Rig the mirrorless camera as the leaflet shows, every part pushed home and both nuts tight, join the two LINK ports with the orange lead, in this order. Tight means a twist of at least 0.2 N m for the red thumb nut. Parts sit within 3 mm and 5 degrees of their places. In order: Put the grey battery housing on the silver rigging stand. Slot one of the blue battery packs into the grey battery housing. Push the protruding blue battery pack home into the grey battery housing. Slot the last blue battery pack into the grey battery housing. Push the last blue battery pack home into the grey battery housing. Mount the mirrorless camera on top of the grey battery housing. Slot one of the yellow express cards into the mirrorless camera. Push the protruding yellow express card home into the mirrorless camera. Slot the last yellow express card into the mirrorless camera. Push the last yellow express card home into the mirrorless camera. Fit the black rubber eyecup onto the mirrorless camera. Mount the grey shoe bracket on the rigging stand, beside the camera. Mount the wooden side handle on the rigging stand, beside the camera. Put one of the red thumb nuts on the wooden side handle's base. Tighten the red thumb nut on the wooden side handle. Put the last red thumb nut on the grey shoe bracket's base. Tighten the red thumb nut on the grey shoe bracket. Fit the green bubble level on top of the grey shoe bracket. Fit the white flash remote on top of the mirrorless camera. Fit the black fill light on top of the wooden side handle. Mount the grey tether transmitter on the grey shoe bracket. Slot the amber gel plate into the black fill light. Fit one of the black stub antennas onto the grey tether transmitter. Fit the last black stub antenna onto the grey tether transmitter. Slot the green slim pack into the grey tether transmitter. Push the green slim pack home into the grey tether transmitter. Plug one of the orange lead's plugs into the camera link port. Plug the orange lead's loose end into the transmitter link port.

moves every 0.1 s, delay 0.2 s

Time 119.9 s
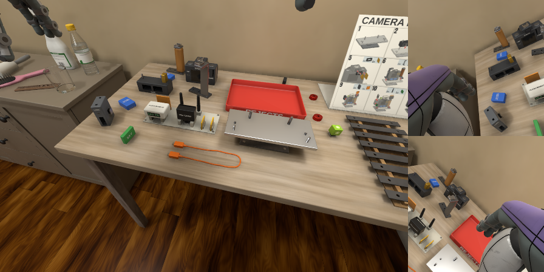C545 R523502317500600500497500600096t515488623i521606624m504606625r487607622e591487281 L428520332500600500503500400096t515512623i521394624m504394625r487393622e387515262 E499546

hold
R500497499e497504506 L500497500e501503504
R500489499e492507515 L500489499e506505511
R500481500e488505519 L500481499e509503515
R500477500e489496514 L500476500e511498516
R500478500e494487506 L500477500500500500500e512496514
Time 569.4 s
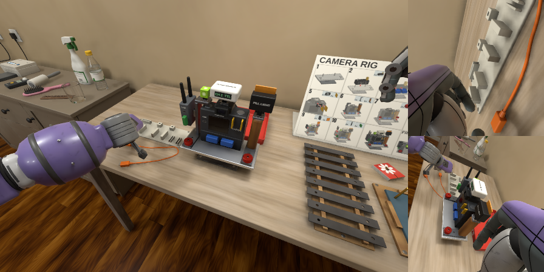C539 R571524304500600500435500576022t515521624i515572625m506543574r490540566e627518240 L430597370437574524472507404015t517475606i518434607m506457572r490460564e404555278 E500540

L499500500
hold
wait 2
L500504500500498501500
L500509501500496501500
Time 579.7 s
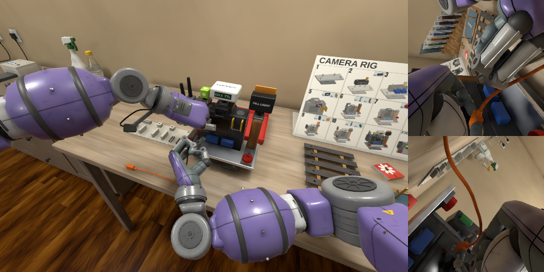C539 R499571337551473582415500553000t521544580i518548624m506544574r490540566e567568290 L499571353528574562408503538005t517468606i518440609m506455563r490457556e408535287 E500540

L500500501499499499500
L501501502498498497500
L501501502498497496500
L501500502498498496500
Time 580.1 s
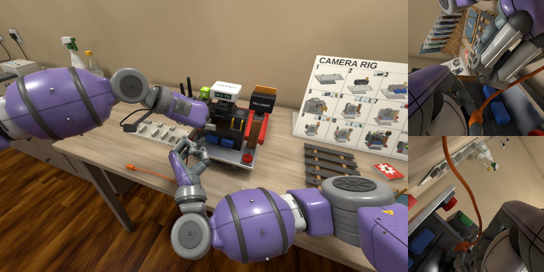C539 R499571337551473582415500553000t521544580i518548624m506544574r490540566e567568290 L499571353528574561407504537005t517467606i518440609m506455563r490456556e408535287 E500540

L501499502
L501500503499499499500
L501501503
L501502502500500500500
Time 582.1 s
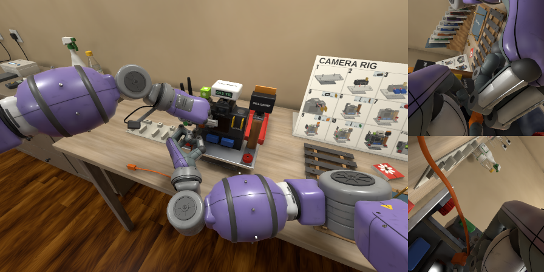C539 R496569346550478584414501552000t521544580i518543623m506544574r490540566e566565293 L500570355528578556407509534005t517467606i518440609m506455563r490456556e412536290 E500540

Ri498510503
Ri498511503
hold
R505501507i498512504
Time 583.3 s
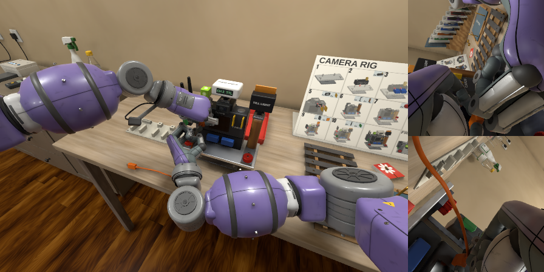C539 R497569347550479584415501552000t521544580i518543623m506544574r490540566e566565293 L501570356528578556407509534005t517468606i518440609m506455563r490456556e412536290 E500540

R507501509i497515505
Ri497516505
hold
Ri497519505
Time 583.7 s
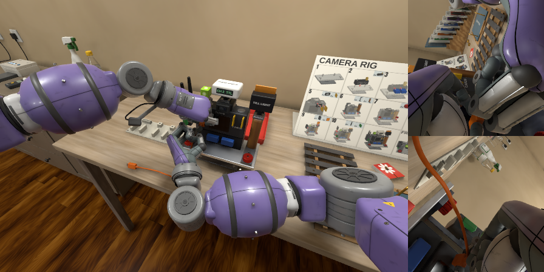C539 R497569348551479584415501552000t521544580i518543623m506544574r490540566e566565293 L501570356528578556407509534005t518468606i518440609m506455563r490456556e412536290 E500540

Ri497517504
Ri497517504
R506500509i497518504
R507500511i497518504 L501500501
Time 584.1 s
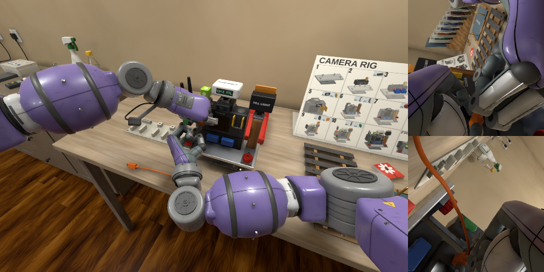C539 R497569348551479584415501552000t521544580i518546624m506544574r490540566e566565293 L501570356528578556407509534006t517468607i518440609m506455563r490456556e412536290 E500540

R507500512 L501500502499500500500
R508500513i497519504
R508500513499501500500
hold
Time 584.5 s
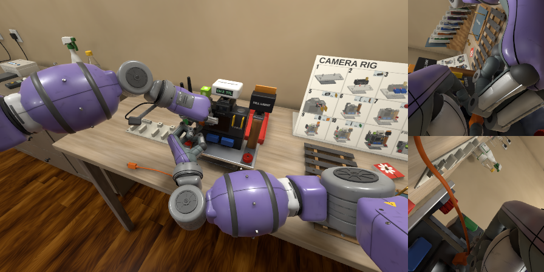C539 R497569348550479584414501552000t521544580i518546624m506544574r490540566e566565293 L501570357528578556407509534006t517468607i518440609m506455563r490456556e413536290 E500540

hold
Ri496520504
R507501510i496521504 L501501501t501494497i501507497
R506502508501502499500 L500502500502500499500t500499500i500501500
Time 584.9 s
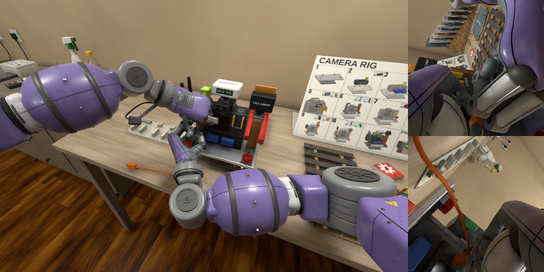C539 R497569349550480584414501551000t521544580i518545624m506544574r490540566e566565293 L501570357528578556407510534006t517468607i518440609m506455563r490456556e413536290 E500540

R504503504502501499500 L500503498504500499500t500501500i500499500
R502503500502501499500i496522504 L499505497504500499500t500502500i500498500
R500503496503501499500 L499505498503500499500t501503500i500497499
R498503493503501499500 L500503499t501503500i500497500
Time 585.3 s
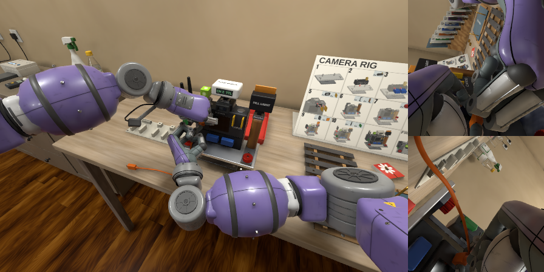C539 R497569347550478584414501552000t521544580i517547624m506544574r490540566e566566293 L501570356529576558407509535007t516469608i518439609m506455563r490456556e411537289 E500540

R496503489503500499500e496502499 Lt500507500i499493499m500501504r500502503
R496502483e496502499 Lt500507500m500502507r500501505
R497501476502499499500i498509501 Lt500505499m500502507r500501505
R502501471i501495499 Lt500499499i500499500m500500506r500501506
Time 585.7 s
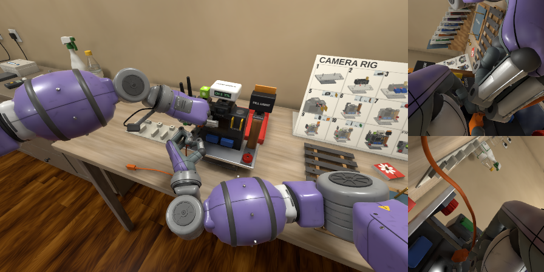C539 R496570343551474582415500553000t521544580i515560627m506544574r490540566e564567291 L500571355530574560407510535015t517475607i517434608m506455565r490458558e410537288 E500540

R511499470i502490498 Lt500497499m500500504
R524498476i502490498 Lt500497500m500500503r500501504
R535496482i501493498e534504486 Lr500501502
R542495486e541502482 Lm500500501
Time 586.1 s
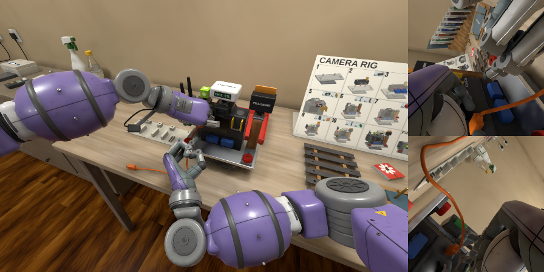C539 R499570331550473583414500552000t521544580i517553626m506544574r490540566e569570289 L500571355530574560407510535017t517476606i517432608m506457573r490459564e410537288 E500540

R539495489e539497484 Lt500499500
R530496493e529493489
R519498496e518494493
R509499498
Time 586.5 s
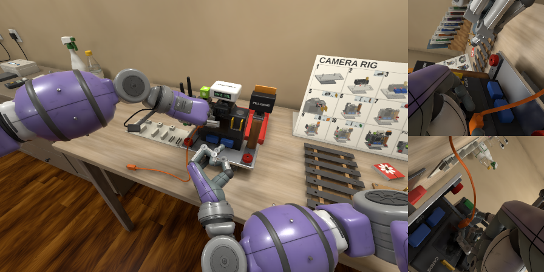C539 R515568326550473582414500552000t521544580i517548624m506544574r490540566e584569283 L500571355530574560407509535015t517474607i517432608m506457574r490460566e410537288 E500540

hold
hold
hold
L498495496i500501500
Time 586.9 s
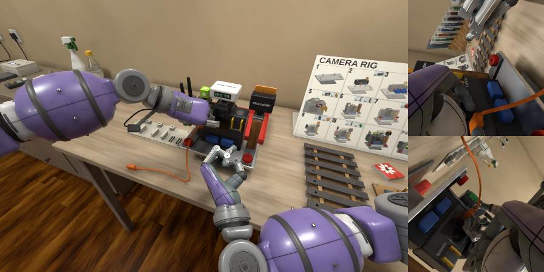C539 R518568325550473582415500552000t521544580i517548624m506544574r490540566e587568282 L500571355530574560407509535015t517474607i517432608m506457574r490460566e410537288 E500540

L495490491500499500500
L487487487500494500500
L480488485500488500500e476480483
L473496489500480501500
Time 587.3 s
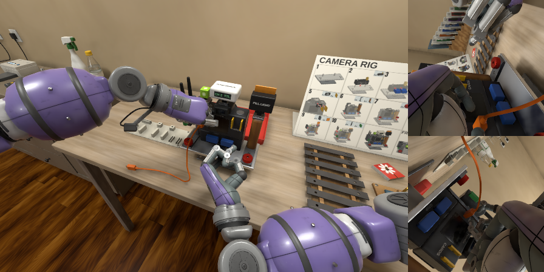C539 R518568325550473582415500552000t521544580i517548624m506544574r490540566e586568282 L498568352528574561406509532015t517474607i517433608m506457574r490460566e406535285 E500540

L469504493500474501500
L469510495500472500500
L468510496500471500500
L468510498500471500500
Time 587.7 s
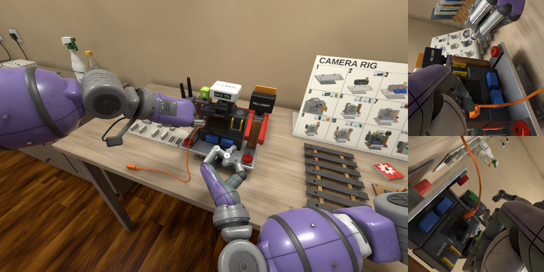C539 R518568325550473582415500552000t521544580i517548624m506544574r490540566e586568282 L485569348505574567400508499015t517474607i517433608m506457574r490460566e397529277 E500540

L467508499500470500500
L467508499500470500500
L467509499500469501500
L468511498500470501500
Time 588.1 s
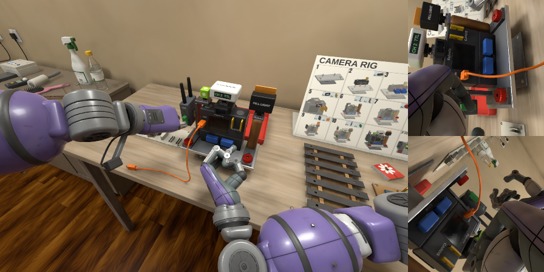C539 R518568325550473582415500552000t521544580i517548624m506544574r490540566e586568282 L470573347478574563409508458015t517474607i517433608m506457574r490460566e393534272 E500540

L468512498500470501500
L468514498501470501500
L469517498501470501500e509510508
L472523496500470501500e511511510
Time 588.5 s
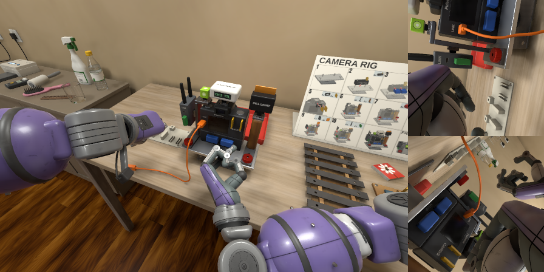C539 R518568325550473582415500552000t521544580i517548624m506544574r490540566e586568282 L456577346453574548435508424015t517474607i517433608m506457574r490460566e394539273 E500540

L474528494500471502500e512515510
L479534493500476502500e513518508
L484537494500481501500
L492530497499489501500
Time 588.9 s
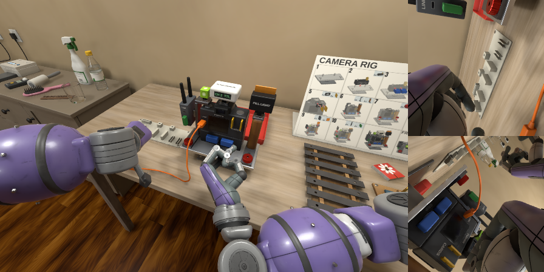C539 R518568325550473582415500552000t521544580i517548624m506544574r490540566e586568282 L444588342437573527469508405015t517474607i517433608m506457574r490460566e398545276 E500540

L498519499
L500509500500500500500
hold
L500500500500500500500
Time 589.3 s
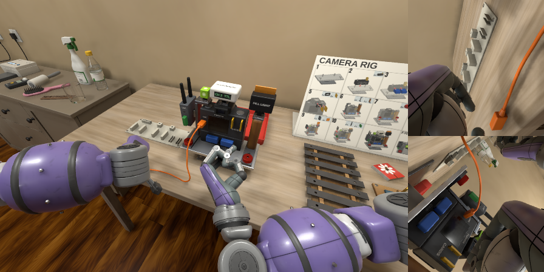C539 R518568325550473582415500552000t521544580i517548624m506544574r490540566e586568282 L442597341434573520478507403015t517474607i517433608m506457574r490460566e401550277 E500540

hold
hold
L500504500500497500500
L501509501500494500500
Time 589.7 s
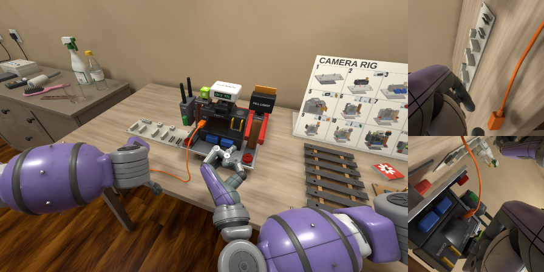C539 R518568325550473582415500552000t521544580i517548624m506544574r490540566e586568282 L442597341434573520479507403015t517474607i517433608m506457574r490460566e401550277 E500540

L501512501500495500500
L500513501500497500500
L500512500
L500511500500499500500
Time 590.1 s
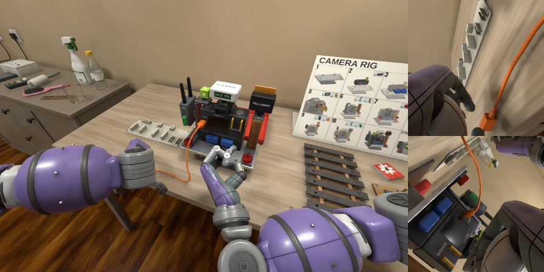C539 R518568325550473582415500552000t521544580i517548624m506544574r490540566e586568282 L442602341433573516485507401015t517474607i517433608m506457574r490460566e403553278 E500540

L500509500
L500507500
hold
hold
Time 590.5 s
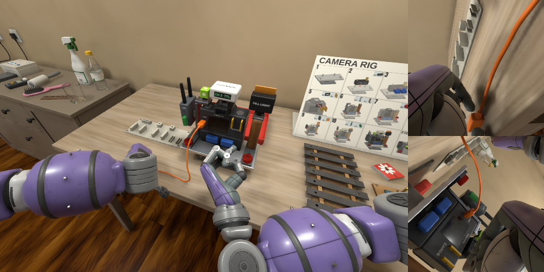C539 R518568325550473582415500552000t521544580i517548624m506544574r490540566e586568282 L442605341433573515486507401015t517474607i517433608m506457574r490460566e404555278 E500540

Lt501500500
hold
Lt501497500i500503500
Lt501495500i501505500
Li501505500
Li501505500
Li500505500
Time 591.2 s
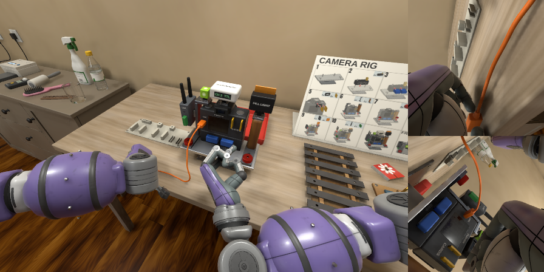C539 R518568325550473582415500552000t521544580i517548624m506544574r490540566e586568282 L442605341433573515486507401010t517471606i518436608m506457574r490460566e404555278 E500540

Lt500498500i500505500
Lt500497500i500505500
Lt501497500i501505500
Lt501496500i501505500
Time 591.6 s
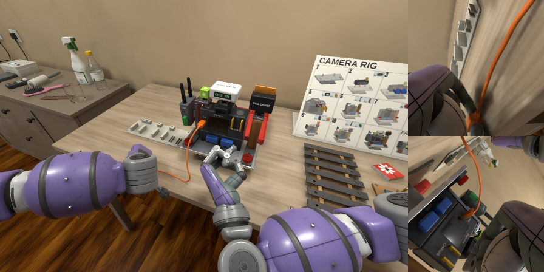C539 R518568325550473582415500552000t521544580i517548624m506544574r490540566e586568282 L442605341433573515486507401004t517468606i518442608m507457574r490460566e404555278 E500540

Lt501499499i501502498
Lt501495497i501506496m500500498r500500498
Lt501491494i502509493m500500497r500500497
Lt501492496i501508495m500500497
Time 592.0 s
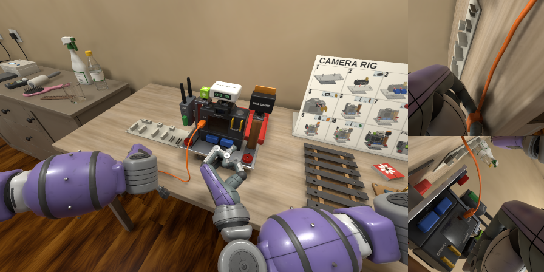C539 R518568325550473582415500552000t521544580i517548624m506544574r490540566e586568282 L442605341433573515486507401001t517466606i519444608m507457574r490460565e404555278 E500540

Lt500496498i500506497m500500497r500500497
Lt500497498i500505497m500500497r500500497
Li501505497m500500497
Lt500498498m500500497r500499497
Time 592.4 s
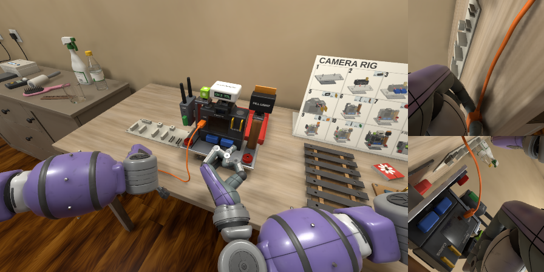C539 R518568325550473582415500552000t521544580i517548624m506544574r490540566e586568282 L442605341433573515486507401001t517466606i518444608m507457569r490460561e404555278 E500540

L500499501500501500500m500500497
L501498504500503500500
L503497509500507500500m500500497r500499498e497493501
L506498516500513500500e495491500
L508499521500517500500e495492499
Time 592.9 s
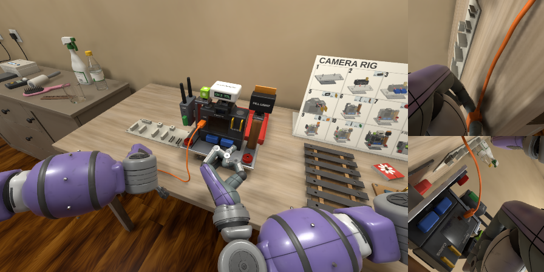C539 R518568325550473582415500552000t521544580i517548624m506544574r490540566e586568282 L443605343434573517483507402001t517466606i518444608m507456566r490459558e404553278 E500540

L509500523500519500500t500497499m500499499r500499498e495493498
L509500524500519499500t500496498i501507496e495493498
L509500524500519499500t501495497r500499499
L509500524500519500500t501494497i502508495
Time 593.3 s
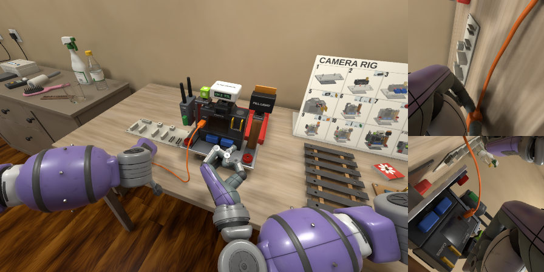C539 R518568325550473582415500552000t521544580i517548624m506544574r490540566e586568282 L446605352439573532460507409001t517466606i518444608m507456563r490457556e402550278 E500540

L509501524500519500500t501493496i502509494
L507500521500516499500t501491495i502510493
L505501514501511499500
L503502507501506500500t500493496i502509494m500499499
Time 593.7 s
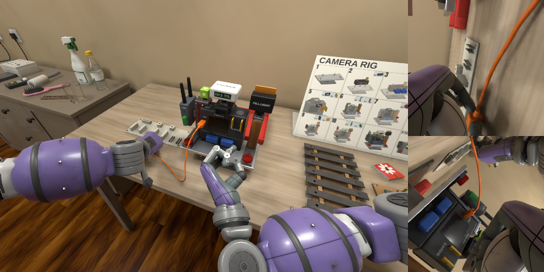C539 R518568325550473582415500552000t521544580i517548624m506544574r490540566e586568282 L450605363450573547437506422001t518466606i519444608m507456563r490457556e401548278 E500540

L501502503500503500500t500496498i501506497
Lt500498498i501505497
hold
Lt500498499
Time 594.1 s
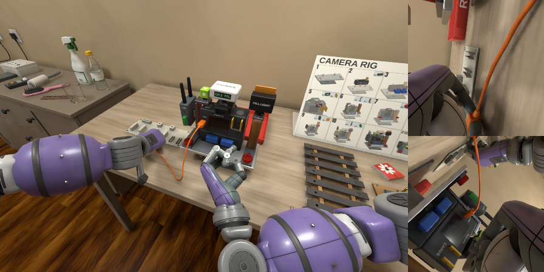C539 R518568325550473582415500552000t521544580i517548624m506544574r490540566e586568282 L451605366454573551431507428002t518466606i519444608m507455562r490457556e401548278 E500540

Lt500499499i501503498
Lt500499500i500501500
Lt500501500i500499500
Lt500502500i500498500
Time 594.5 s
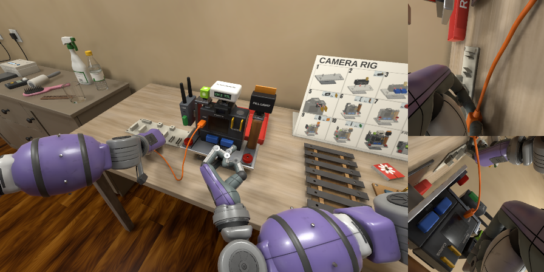C539 R518568325550473582415500552000t521544580i517548624m506544574r490540566e586568282 L451605366454573551431507428002t518466606i519444608m507455562r490457556e401548278 E500540

Lt500503500i500498499
Lt500503501i499497500
Lt500507501i499491500m500501504r500501503
Lt499508500i498490500m500502507r500503506
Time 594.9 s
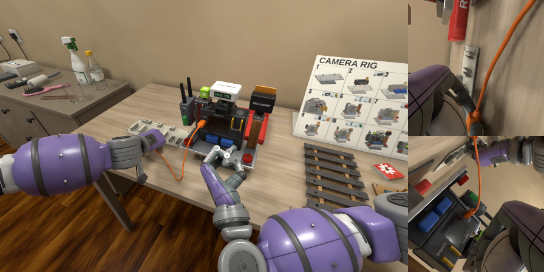C539 R518568325550473582415500552000t521544580i517548624m506544574r490540566e586568282 L451605366454573551431507428006t518468606i519441608m507455562r490457556e401548278 E500540

Lt499508500i499492500m500501508r500502507
Lt499505500m500501507r500502506
Lt500501500m500500505r500500504
Lt500498500r500500503
